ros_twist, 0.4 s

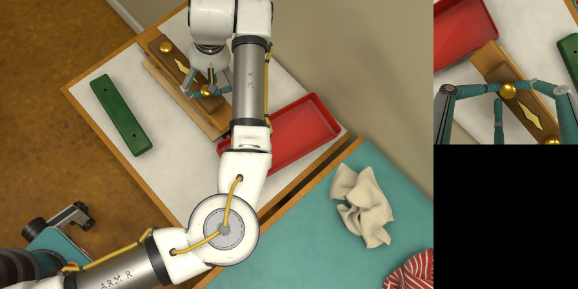R 656 -137 135, 0 0 -100, -23 97 0, 30, tips 0 -15 197, 18 13 198, -26 -1 199. Camera 314 -411 1018, 27 18 -94, 64 -76 3

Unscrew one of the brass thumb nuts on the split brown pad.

twist: {linear: {x: -0.001, y: 0.003, z: 0.001}, angular: {x: 0.00, y: -0.01, z: 2.14}}
gripper: {position: 0.007}
thumb: {thumb_x: 0.000, thumb_y: 0.018, thumb_z: -0.007}
index: {index_x: -0.021, index_y: -0.020, index_z: -0.013}
middle: {middle_x: 0.007, middle_y: -0.027, middle_z: -0.009}
